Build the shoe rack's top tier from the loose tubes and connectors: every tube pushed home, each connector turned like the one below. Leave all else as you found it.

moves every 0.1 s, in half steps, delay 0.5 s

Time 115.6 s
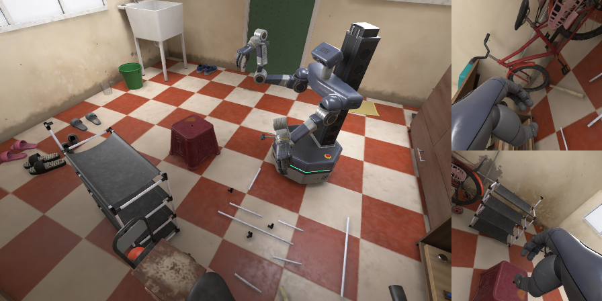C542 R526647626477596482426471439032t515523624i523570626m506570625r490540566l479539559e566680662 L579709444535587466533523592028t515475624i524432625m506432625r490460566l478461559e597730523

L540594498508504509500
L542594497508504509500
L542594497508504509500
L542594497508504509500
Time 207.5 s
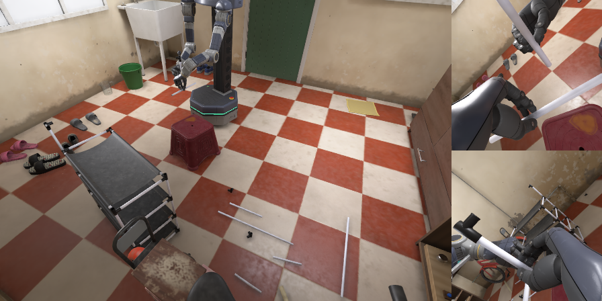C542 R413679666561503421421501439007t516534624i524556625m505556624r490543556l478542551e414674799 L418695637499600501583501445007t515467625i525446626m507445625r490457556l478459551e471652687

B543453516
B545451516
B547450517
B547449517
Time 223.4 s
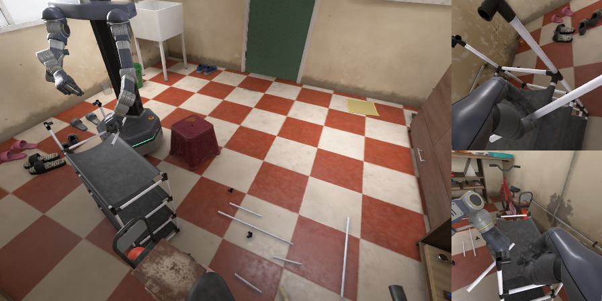C542 R309645520552585506531488406000t515541624i524550625m506550625r490540566l479539559e230653589 L348695504501600500599499514007t515467625i524446626m506445625r490457556l478459551e354646576

R541502504493486534500r500501498l500500498
R541502504493486534500l500501499
R533502506494488527500l500501500
R517500504495494513500r500501501
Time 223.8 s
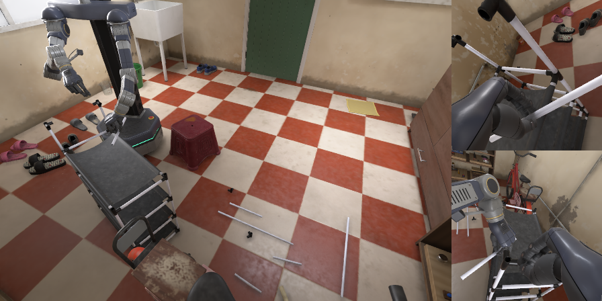C542 R317647520528596505544492411000t515543623i523550625m506549624r490540562l479540556e236643581 L348695504501600500599499514007t515467625i524446626m506445625r490457556l478459551e354646576

Rt500503499
hold
hold
hold
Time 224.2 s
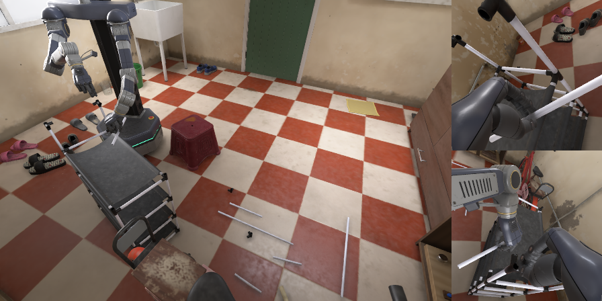C542 R325648521503600502554500416000t515541624i523549625m506550625r490541559l479540554e246632576 L348695504501600500599499514007t515467625i524446626m506445625r490457556l478459551e354646576

hold
R499500503
hold
R499500503m500499500
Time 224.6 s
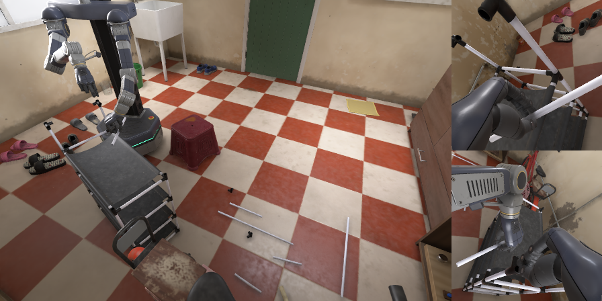C542 R326648521500600500556500417000t515540624i523548625m506549625r490542560l479541554e249630576 L348695504501600500599499514007t515467625i524446626m506445625r490457556l478459551e354646576

Rt500502499m500499499
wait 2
R498508501
R498518501t500503499
R498520501
R498516501500500500500
R498512501
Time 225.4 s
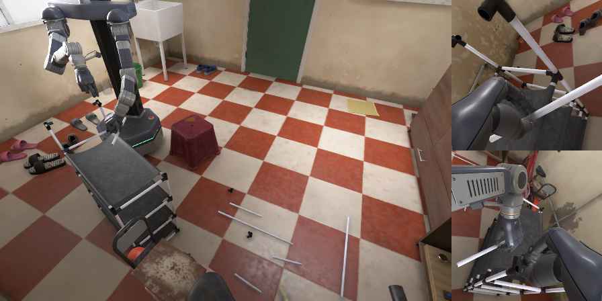C542 R326648521500600500555500417000t515540624i523548625m506549624r490542560l479541554e249630576 L348695504501600500599499514007t515467625i524446626m506445625r490457556l478459551e354646576

R498510501e495500498
hold
R497502503t501513495i499496498m499495498l500499501
Rt503527487i497489494m499488493
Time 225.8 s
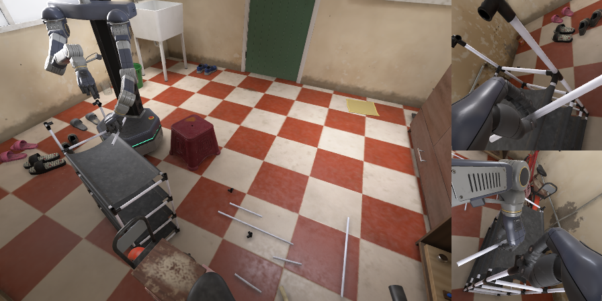C542 R326651521500600500556500417000t515540624i523548625m506549624r490542560l479541554e248632577 L348695504501600500599499514007t515467625i524446626m506445625r490457556l478459551e354646576

Rt505536480i494483491m498482490r499500498l500500499
Rl501501498
Ri494487493r500501497
Rt505529484i494488494m499486491l500501498
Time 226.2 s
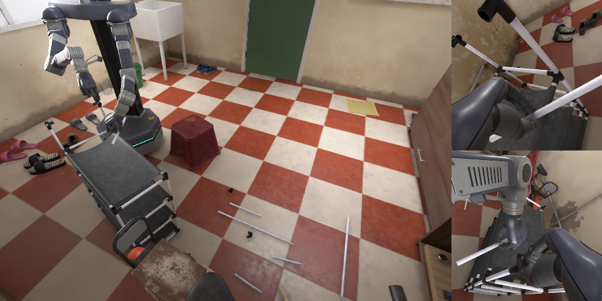C542 R326653521500600500556500417000t515540624i523548625m506549624r490542560l479541554e248632577 L348695504501600500599499514007t515467625i524446626m506445625r490457556l478459551e354646576

R498502501t504523489i495489495m499488493r500501498
R498506501t503518492i496490496m499491495r500500499
R499512503t502513495i496494497m500493496r500500501l500500501
R497518503t501505498i497500499m500499498r500499502l501499502
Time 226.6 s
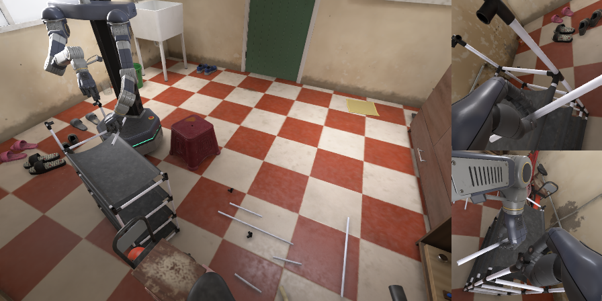C542 R326654521500600500556500417000t514544623i524545624m505547624r490542559l478540554e248632577 L348695504501600500599499514007t515467625i524446626m506445625r490457556l478459551e354646576

R497520503t500503499i498500499m498500499r500499503l501499503
R496524502t500506498i498498499m498499499r500499503
R496526502t502515494i498493497m499493496
R496526502t503516494
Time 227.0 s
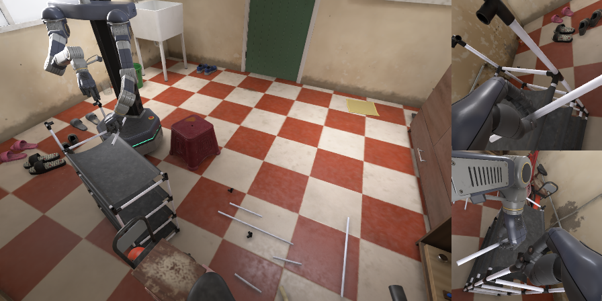C542 R326654521500600500556500417000t515546622i525545624m506547624r490542557l478541552e248632577 L348695504501600500599499514007t515467625i524446626m506445625r490457556l478459551e354646576

R496522502t503517493i498492496m499492495r500500499
R496524502t502513494i497494497m499493496l500500499
R496526502t502511496i497495498m499494497
R495528504t502514494i497494497m500492496
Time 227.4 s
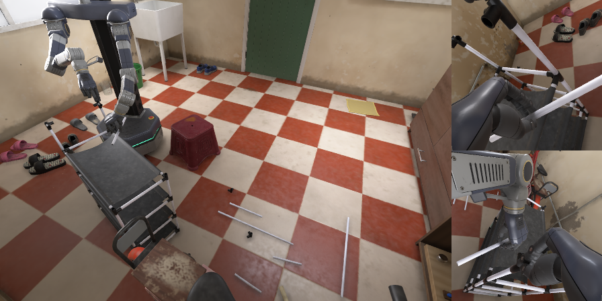C542 R326655521500600500556500417000t514545623i523548625m506549624r490541560l479540555e247634577 L348695504501600500599499514007t515467625i524446626m506445625r490457556l478459551e354646576

R495532504t503516493i497492496m499491496
R494534502m499492496
R494536502t501512495i497494497m498494497
hold
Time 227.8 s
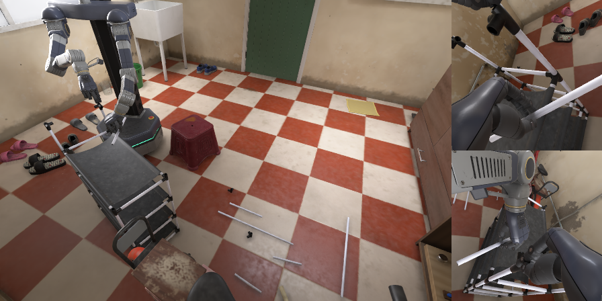C542 R327657521501600500556499417000t515547622i524547624m506549624r490541561l479540555e247635578 L348695504501600500599499514007t515467625i524446626m506445625r490457556l478459551e354646576

Rt502516493i497492496m498492496
Rt504523488i496488493m498488493r500501499
Rt504524487i496487493l500501499
Rm499487493r499501498 Lm500503499
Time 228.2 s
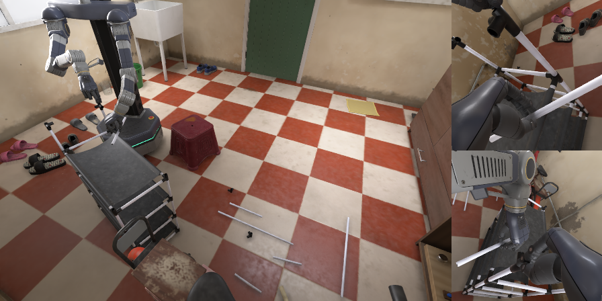C542 R327657521501600499556498417000t516547622i524548625m508548624r490541560l478540554e247635578 L348695504501600500599499514007t515467625i524446626m506445625r490457556l478459551e354646576

Rt504524487i496486493l500501498
Ri495488494m498487492
Rt504525486i495488494m499487492r500500499
Rt505525485i497485493
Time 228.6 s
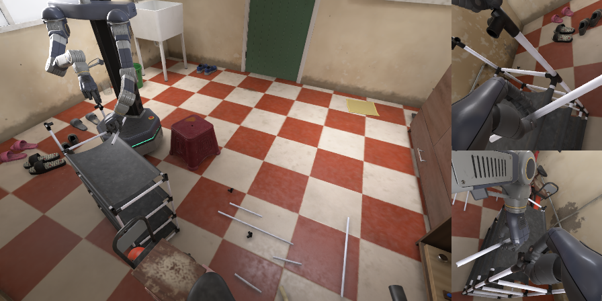C542 R327658521501600499556498417000t514548622i523548625m506549624r490541560l478540554e247635578 L348695504501600500599499514007t515467625i524446626m506445625r490457556l478459551e354646576

Rt506527484i498483491m499486491r500501499
R498498501t506527483
Rt506528483m499485491r500501499l500500499
Rt504523487i496489494m499488493r500501498l500501498
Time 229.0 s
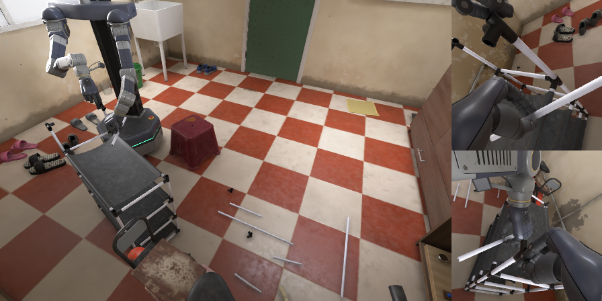C542 R326662521500600500556500417000t514549622i522548624m505548624r490542558l478541552e247637579 L348695503501600500599499514007t514467625i524447626m506445625r490457556l478459551e354646576

R499496503t501514492i498493497m499493496
R497490503t500505497i499498500m499497499r500501498l500501498
R496484502t499497500i500502501m500501501r500501498l500501498
R496482502t498494501i500503501m500502502r500500499l501500500
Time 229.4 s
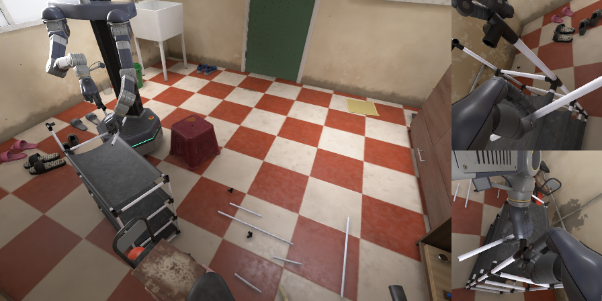C542 R326662521500600500555500417000t515549622i523547624m506548624r490543557l478541552e247637579 L348695504501600500599499514007t514467625i524447626m506445625r490457556l478459551e354646576

R497482503r500499502l501499503
R497480503m500502501r500498504l501498504
R496476502t498497500i501503501m500503501r500498504l501498504
R498474501t498497500i502503501r500499503
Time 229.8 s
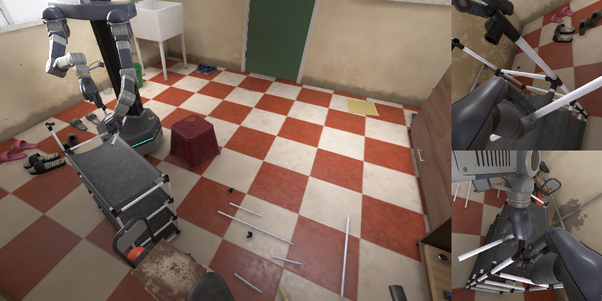C542 R326661521500600500556500417000t515549621i525548625m504547624r490544555l478543550e247636579 L348695504501600500599499514007t514467625i524447626m506445625r490457556l478459551e354646576

R499472503i502503501r500499502l501499502
R499468503t498496501m499503502
R498470501t498496501i501503501r500500501l500500501
R499484503 Lt504486496i498509497m500505498
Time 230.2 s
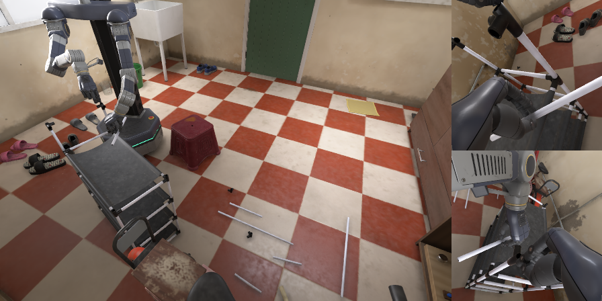C542 R326658521500600500556500417000t514546621i525548625m504548624r490543556l478542551e247635578 L348695504501600500599499514007t514467625i524447626m506445625r490457556l478459551e354646576

Rt498496500
Ri499500500
Rt499509496i498494498m500496497
R494496502499500498500t500511496i497494498m499495497r500500501 L509492511
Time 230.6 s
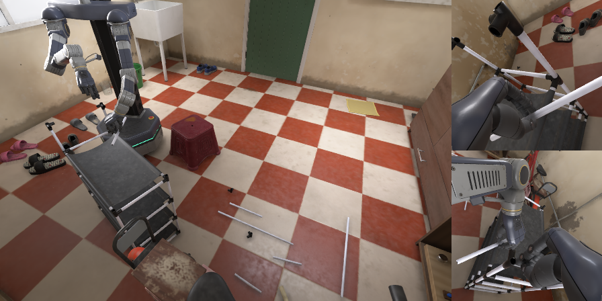C542 R326651521500600500555500417000t515546621i526549625m504548625r490541560l479540554e248632576 L348695504501600500599499514007t514467625i524447626m506445625r490457556l478459551e354646576

R485488504499502492500t499499500i500503500m500503499r500500502l500500502 L541476535
R475480507498502486500t499482503i500517502m501516502r500500503l501499504 L568462553
R473478507499502483500t499475503i501520501m502522503r500500503 L577458558
R473480507498502481500i501518500m501518501 L575458559
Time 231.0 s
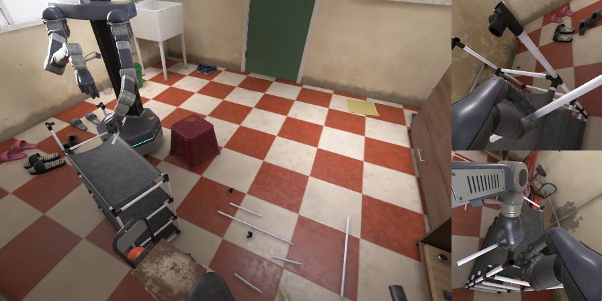C542 R326650521500600500556500417000t513542621i526551626m504551626r490542560l478540555e248631576 L348695504501600500599499514007t515467625i525446626m507445625r490457556l478459551e354646576

R473480507497502484500t501489501i499511499m501509499r500500502l500500502 L575458559
R473480507497502484500m501502499l500500501 L575458559
R475480507499502483500t502500501r500499501 L576458557e564492532
R475480507499502483500m501500500r500499501 L576458555e596482551
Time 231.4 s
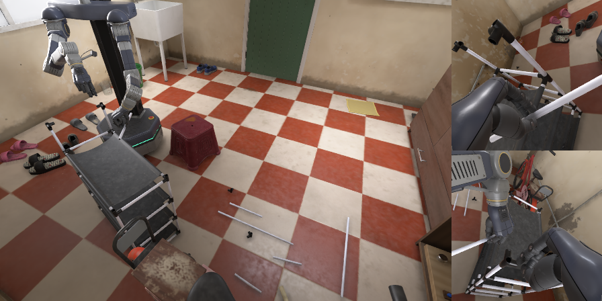C542 R322647522507600499555496416005t512538621i525556627m503558626r490541563l479539557e245634577 L358689512501600500599499514007t515467625i525446626m507445625r490457556l478459551e357649580

R475480507497502484500 L575460557e603470563
R475480507497502484500m501499499 L573458558e594462562
R473480507499502483500t501501500 L562458554e581458557
R473480507499502483500i499499499m501499499 L546456548503500503500e569454549
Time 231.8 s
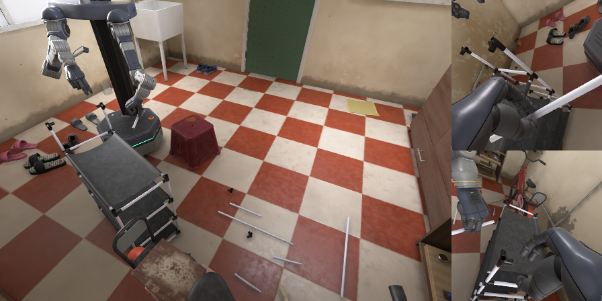C542 R317643523520598498552487415034t513522623i524570626m504572626r490541565l479539559e238639579 L375680524500600499599500514007t515467625i525446626m507445625r490457556l478459551e364651586

R472480505497502484500t501501501 L523452538509496511500e558446534
R475480507497502484500 L499448529518494521500e549438523
R475482507499502483500 L480446519522492525500e538440512
R473482507499502483500 L467446514523490527500e528448505
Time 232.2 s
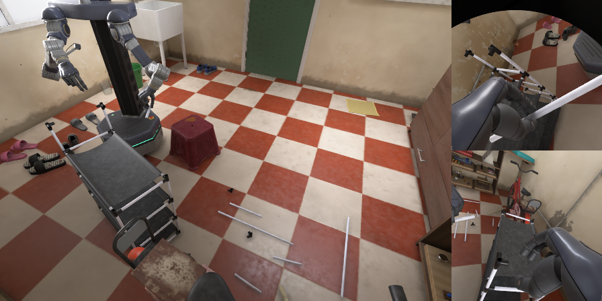C542 R313639523531595496549481415034t514522624i524571626m505571626r490540566l479539559e233644582 L389673535501600500599499514007t515467625i525446626m507445625r490457556l478459551e384646599

R473480509497502484500 L459446511521490528500e523454503
R473480507497502484500 L457444512521490528500e518462501
R475480507499502483500 L457444512523492529500e511470500
R475480507499502483500 L457446512523492529500e507478501
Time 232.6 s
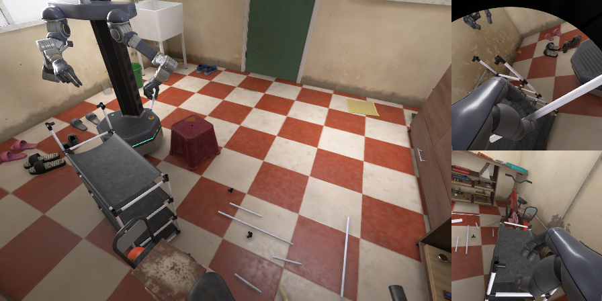C542 R308634525544589494544473414032t515523625i523570625m506570625r490540566l479539559e229648585 L394661544490599509598508517007t515467625i525446626m507445625r490457556l478459551e397634607

R475480508497502484500 L457446512523490527500e504490505
R475482507497502484500 L457446512521490528500e500504504
R475482507499502483500 L457446512521490528500e498512505
R475482507499502483500 L455448513523492527500e496518506
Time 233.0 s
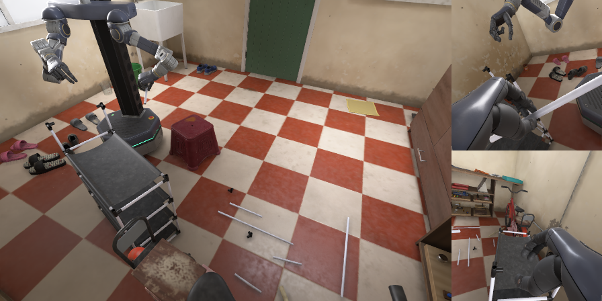C542 R302630526555583492539466414032t515523625i523570625m506570625r490540566l479539559e226653589 L385649547469592523593524527007t515467625i525446626m507445625r490457556l478459551e403624609

R473480507497502484500 L456448514523492527500e496522511
R475480508497502484500 L458448514523490527500e496524515
R475480507497502484500 L458448514523490527500e494526518
R475482507499502483500 L456448514523490527500e493528520
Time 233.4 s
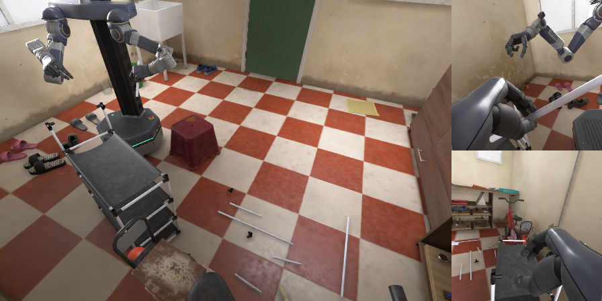C542 R298625527565575490533461414032t515523625i523570625m506570625r490540566l479539559e224656594 L375637549449579535584538539007t515467625i525446626m507445625r490457556l478459551e404622610

R475482507499502483500 L456450514523490529500e492530523
R475482508497502484500 L455452513523492529500e491530524
R475482508497502484500 L449456509523492527500e484540518
R475480507498502481500 L442464501519492524500e473552507
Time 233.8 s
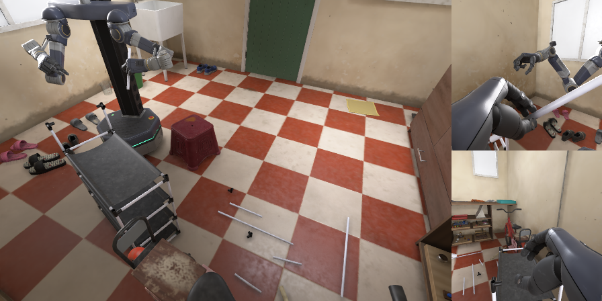C542 R292621528574567488526456414032t515523625i523570625m506570625r490540566l479539559e222659598 L365625552432560542572546551007t515467625i525446626m507445625r490457556l478459551e403626613

R475482507498502481500 L432476488513494516500e462556488
R475482507497502484500 L420486476508496509500e465542474
R475482507497502484500 L412494466505496507500
R475482508497502484500 L407500461505496507500
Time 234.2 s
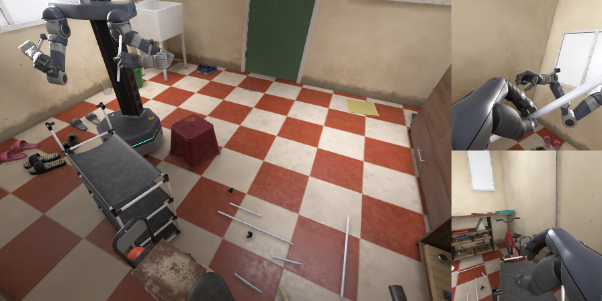C542 R288617529580558487520453414032t515523625i523570625m506570625r490540566l479539559e222662602 L357615554420539546560550562007t515467625i525446626m507445625r490457556l478459551e402632618

R475482508497502484500 L405504460504498505500e475512461
R475482507499502483500 L402506459504498505500e476506458
R475480507499502483500 L402506459502498506500e474506455
R475482508497502484500 L405504460502496506500e469506452
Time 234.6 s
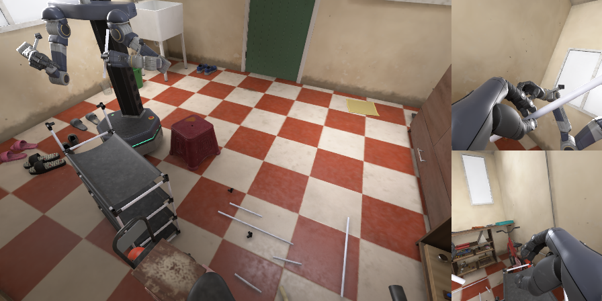C542 R283612530588545484511449415032t515523625i523570625m506570625r490540566l479539559e221664606 L339609551414522545550550571007t515467625i525446626m507445625r490457556l478459551e395642616

R475482508497502482500 L404504458504496505500e466504451
R477482508498502481500 L404506458504496505500e463500448
R477482508499502483500 L404506458504498505500e458500448
R477480508497502484500 L404504458504498505500e453498446
